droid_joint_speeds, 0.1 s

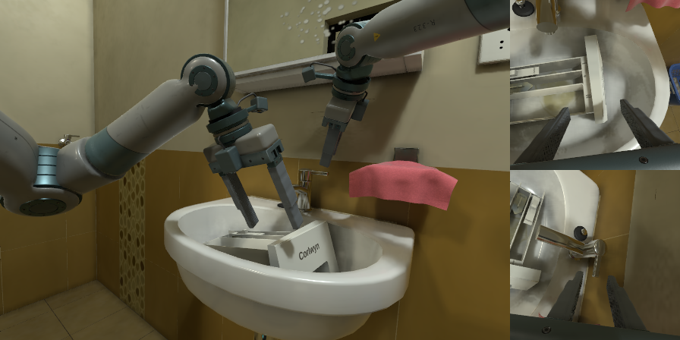R joints 90 6 -86 68 -113 59 -31, 828 125 292, 53 35 -77, 82 2 57, 42. L joints 45 33 -42 124 47 -100 61, 600 143 172, 42 -22 -88, -5 -97 22, 88. Torso joints 662. Camera 235 -76 299, 81 58 -9, 59 -81 4

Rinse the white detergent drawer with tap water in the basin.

[0.00, 0.00, 0.00, 0.00, 0.00, 0.00, 0.00, 0.67, -0.09, -0.06, -0.08, -0.29, -0.15, 0.26, -0.18, 0.31, 0.000]
